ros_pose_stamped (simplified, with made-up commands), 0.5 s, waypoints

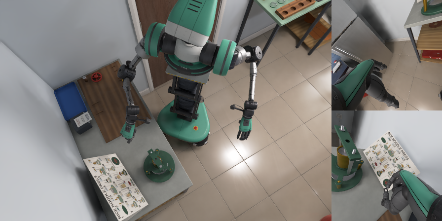R 539 -185 256, -1 -1 -100, 100 -7 -1, 3, tips 17 33 107, 18 59 108, 6 44 67, -10 42 60, -22 41 54. L 226 441 121, -1 -1 -100, -98 -18 2, 96, tips 15 12 123, 21 -101 126, 4 -106 126, -13 -107 122, -28 -104 102. Base. Camera 812 213 1609, -35 -18 -92, -35 94 -5
right_pose: {position: {x: 0.5392, y: -0.1851, z: 0.2559}, orientation: {x: 0.731, y: 0.682, z: -0.008, w: 0.001}}
right_gripper: {position: 0.0031}
right_thumb: {thumb_x: 0.0169, thumb_y: 0.0330, thumb_z: 0.1068}
right_index: {index_x: 0.0182, index_y: 0.0585, index_z: 0.1080}
right_middle: {middle_x: 0.0061, middle_y: 0.0437, middle_z: 0.0673}
right_ring: {ring_x: -0.0096, ring_y: 0.0416, ring_z: 0.0597}
right_little: {little_x: -0.0216, little_y: 0.0408, little_z: 0.0543}
left_pose: {position: {x: 0.2257, y: 0.4411, z: 0.1208}, orientation: {x: 0.768, y: -0.640, z: -0.004, w: 0.007}}
left_gripper: {position: 0.0960}
left_thumb: {thumb_x: 0.0150, thumb_y: 0.0119, thumb_z: 0.1231}
left_index: {index_x: 0.0212, index_y: -0.1011, index_z: 0.1257}
left_middle: {middle_x: 0.0036, middle_y: -0.1060, middle_z: 0.1257}
left_ring: {ring_x: -0.0126, ring_y: -0.1072, ring_z: 0.1219}
left_little: {little_x: -0.0279, little_y: -0.1041, little_z: 0.1024}
base: {forward: 0.0000, left: 0.0000, turn_left: 0.000}

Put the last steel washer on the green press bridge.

right_pose: {position: {x: 0.5806, y: -0.0785, z: 0.2905}, orientation: {x: 0.620, y: 0.785, z: -0.001, w: 0.002}}
right_gripper: {position: 0.0002}
right_thumb: {thumb_x: 0.0179, thumb_y: 0.0370, thumb_z: 0.1048}
right_index: {index_x: 0.0192, index_y: 0.0535, index_z: 0.1050}
right_middle: {middle_x: 0.0061, middle_y: 0.0447, middle_z: 0.0653}
right_ring: {ring_x: -0.0106, ring_y: 0.0426, ring_z: 0.0577}
right_little: {little_x: -0.0216, little_y: 0.0408, little_z: 0.0523}
left_pose: {position: {x: 0.2257, y: 0.4411, z: 0.1211}, orientation: {x: 0.768, y: -0.640, z: -0.001, w: 0.006}}
left_thumb: {thumb_x: 0.0150, thumb_y: 0.0120, thumb_z: 0.1235}
left_index: {index_x: 0.0213, index_y: -0.1049, index_z: 0.1247}
left_middle: {middle_x: 0.0037, middle_y: -0.1062, middle_z: 0.1257}
left_little: {little_x: -0.0278, little_y: -0.1044, little_z: 0.1025}
base: {forward: -0.0001, left: -0.0002, turn_left: 0.000}
